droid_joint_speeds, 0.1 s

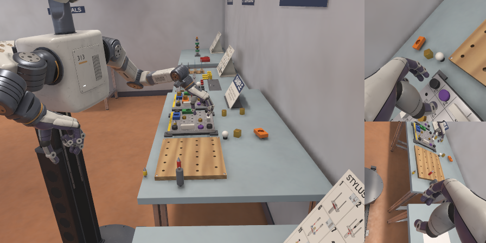R joints 62 113 -65 125 133 -67 -71, 295 -381 255, 0 0 -100, 26 97 0, 39, tips 15 20 124, 24 74 126, 6 74 125, -10 40 66, -22 39 59. L joints -11 52 6 123 39 -68 25, 456 373 88, 3 -1 -100, -100 -2 -3, 54, tips 15 -12 124, 24 -81 125, 6 -81 125, -10 -40 66, -22 -39 60. Torso joints 792. Base. Camera 792 -872 589, -31 87 -39, 95 31 -5

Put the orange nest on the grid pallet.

[0.00, 0.01, 0.00, 0.01, 0.00, 0.00, -0.01, 0.59, 0.000, 0.000, 0.000, 0.000, 0.000, 0.000, 0.000, 0.000, 0.000, 0.000, 0.000, 0.000, 0.000, 0.000, 0.000, 1.08, -0.36, -0.67, -0.68, -0.40, -0.33, 0.19, 0.44, 0.000, 0.000, 0.000, 0.000, 0.000, 0.000, 0.000, 0.000, 0.000, 0.000, 0.000, 0.000, 0.000, 0.000, 0.000, 0.000, 0.000, 0.000, 0.00]
